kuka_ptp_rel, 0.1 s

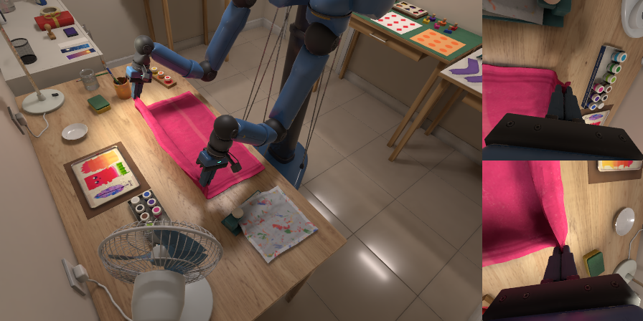R joints 9 24 108 4 -110 83, 601 -282 849, 38 0 -93, 93 0 38, 6. L joints 8 24 108 3 -109 -97, 602 281 849, 38 0 -92, 92 0 38, 7. Torso joints 525. Base. Camera 887 796 1656, -42 -49 -76, -80 60 5

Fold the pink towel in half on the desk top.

R: PTP_REL {A1 0.03, A2 -2.30, A3 3.95, A4 -0.14, A5 0.79, A6 -0.15}
R: GRIP(7.1)
L: PTP_REL {A1 0.49, A2 -2.31, A3 4.04, A4 0.67, A5 0.89, A6 -0.07}
L: GRIP(7.2)
